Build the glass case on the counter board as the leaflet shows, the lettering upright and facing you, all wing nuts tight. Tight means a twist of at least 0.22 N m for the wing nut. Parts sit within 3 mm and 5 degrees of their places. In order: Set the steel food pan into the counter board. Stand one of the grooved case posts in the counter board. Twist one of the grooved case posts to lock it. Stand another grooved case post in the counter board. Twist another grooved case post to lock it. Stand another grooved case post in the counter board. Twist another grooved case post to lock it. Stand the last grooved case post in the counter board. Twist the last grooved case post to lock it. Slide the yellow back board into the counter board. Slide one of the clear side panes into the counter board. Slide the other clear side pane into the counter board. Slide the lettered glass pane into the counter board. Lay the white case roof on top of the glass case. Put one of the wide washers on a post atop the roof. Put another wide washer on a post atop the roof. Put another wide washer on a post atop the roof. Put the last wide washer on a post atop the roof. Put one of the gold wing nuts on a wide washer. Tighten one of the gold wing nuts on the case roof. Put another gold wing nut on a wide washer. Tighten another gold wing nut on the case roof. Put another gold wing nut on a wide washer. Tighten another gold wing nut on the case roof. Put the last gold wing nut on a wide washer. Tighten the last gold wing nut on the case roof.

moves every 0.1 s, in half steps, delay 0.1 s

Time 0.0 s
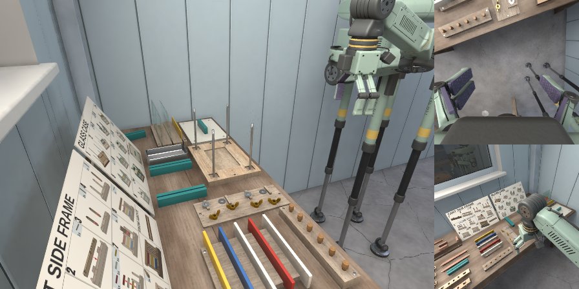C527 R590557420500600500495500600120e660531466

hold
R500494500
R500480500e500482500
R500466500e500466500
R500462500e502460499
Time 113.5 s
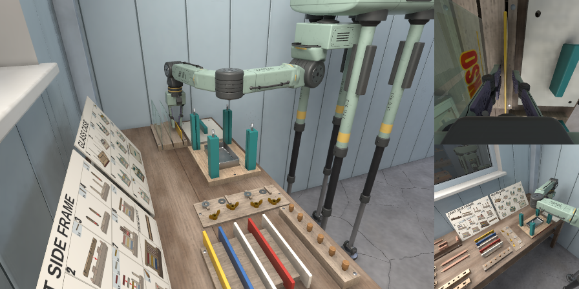C527 R453615538496600499594504535022e512552468

hold
hold
hold
hold
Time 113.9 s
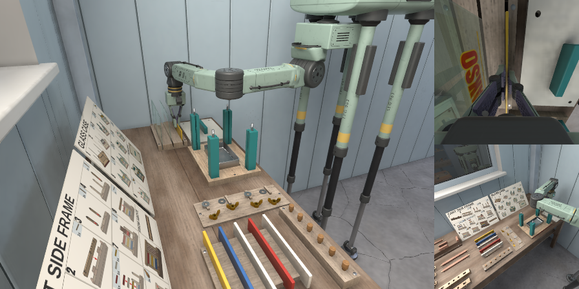C527 R453615538496600499594504535004e512552468

hold
hold
hold
R500478500
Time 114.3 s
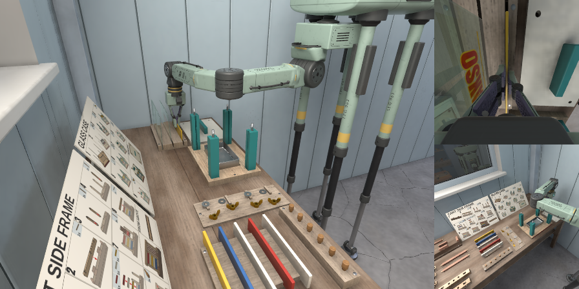C527 R453615538496600499594504535003e512552468

R502454499
R506426487
R512408477e515450482
R518402464e523446473
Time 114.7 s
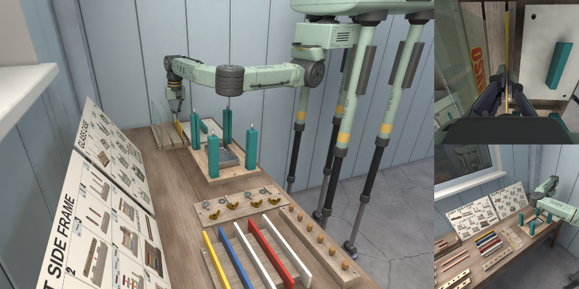C527 R453606537496600499594504535003e512549467

R522404455e525454472
R523406452501500497500e530456468
R523410452e529456474
R524412449e532458472
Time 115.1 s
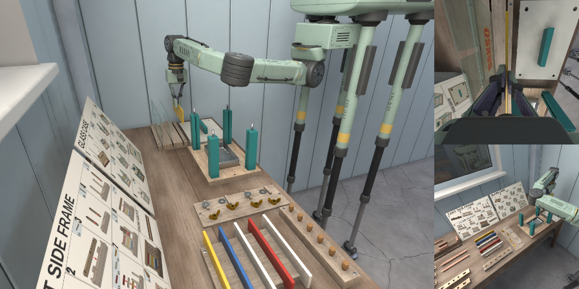C527 R458586528496600499594504535003e518538461

R525424448e532466472
R529432439501500497500e544454468
R534442431e557446462
R539458420e563466454
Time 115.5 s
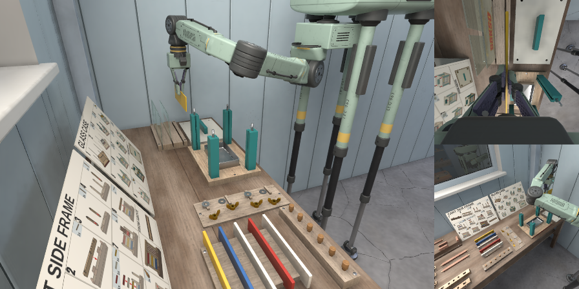C527 R462571519497600499594503535003e526529454

R544474409499500498500e567490447
R547490401500500496500e572508442
R549498402e573512446
R550502399e585496451
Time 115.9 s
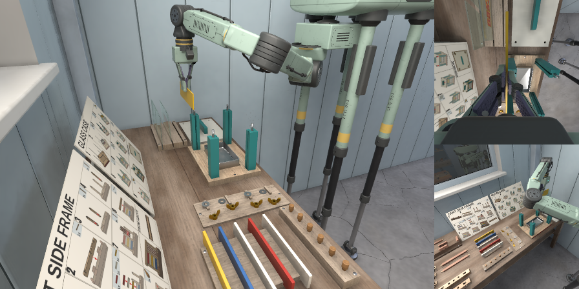C527 R472563499498600500594502535003e541526443

R548500400e591484458
R548498400501500497500e587488466
R547502406
R535510429
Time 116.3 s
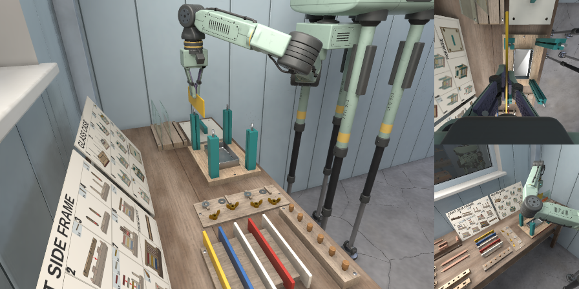C527 R483563478499600500594501535003e559525434

R519518461
R507514484
hold
hold
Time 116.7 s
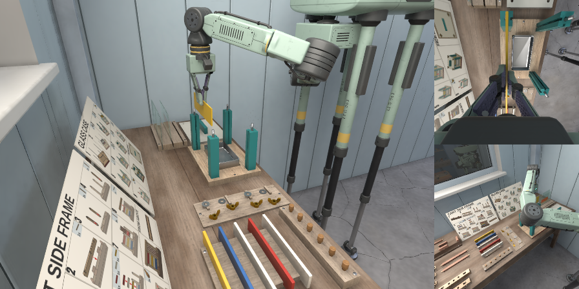C527 R488565468500600500594500535003e567528431

hold
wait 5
R500508500
R500516500
R500524500
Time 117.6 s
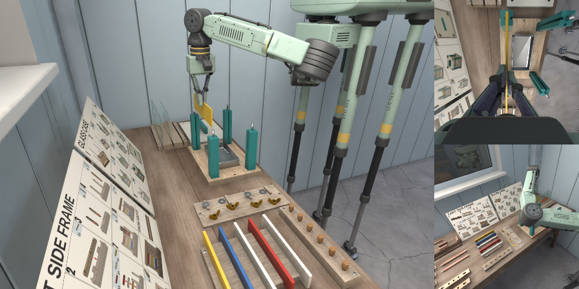C527 R488567468500600500594500535003e567529430

R500526500e505506497
R500526500
R502520499
R500514500
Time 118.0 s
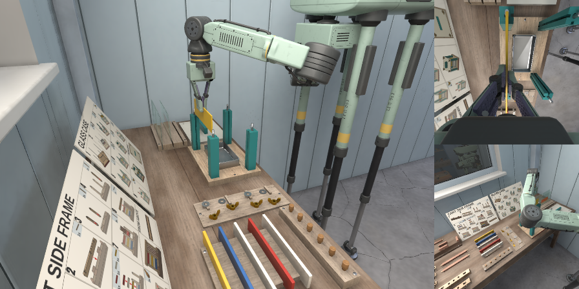C527 R488572468500600500594500535003e567530430

R500510500
R500508500
R500506500
hold
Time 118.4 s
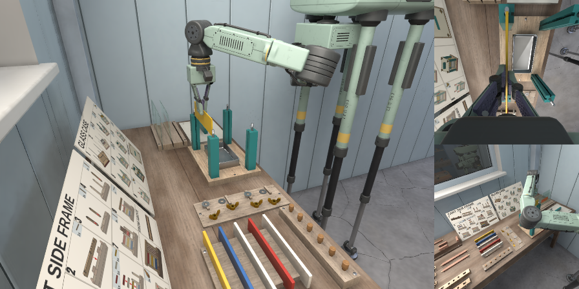C527 R488574468500600500594500535003e568532429

hold
hold
R500516500
R500538500
R500564500
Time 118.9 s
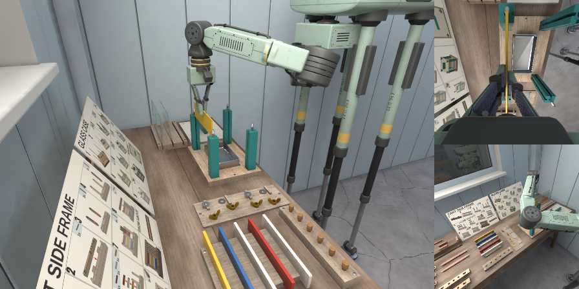C527 R488575468500600500594500535003e568533429

R500580500e500538493
R500588500e505536493
R500588500e501540495
R500588500e500546496
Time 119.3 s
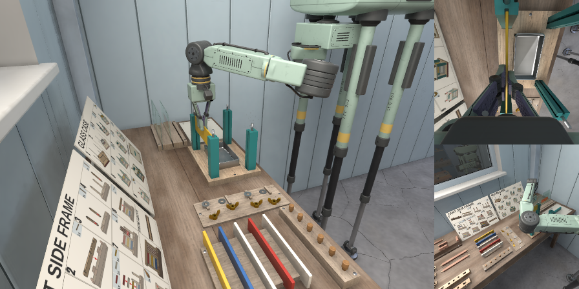C527 R488591468500600500594500535003e568540428

R500586500e500542496
R500564500
R500540500
R502522499
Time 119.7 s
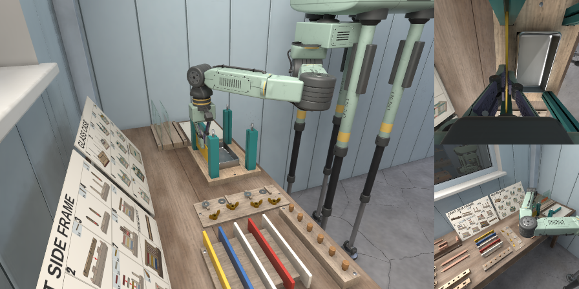C527 R488608468500600500594500535003e568549427

R500512500
R500504500
R500502500
hold
